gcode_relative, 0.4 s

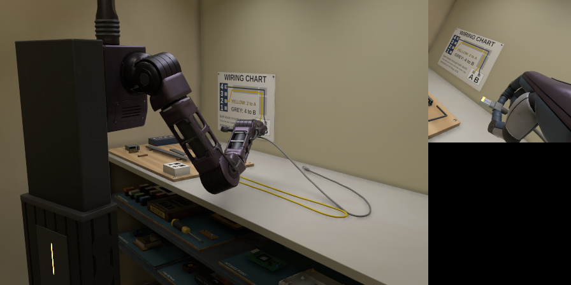R 576 -141 997, 59 37 -72, 77 3 64, 3, tips 14 27 90, 15 47 92, 6 38 52, -8 36 47, -19 36 42. Base. Camera -735 -927 1287, 79 58 -20, 59 -81 0

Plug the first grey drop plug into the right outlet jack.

G91 G1 X-21.6 Y24.9 Z35.3 A-13.3 B-9.1 C3.9 S0.0
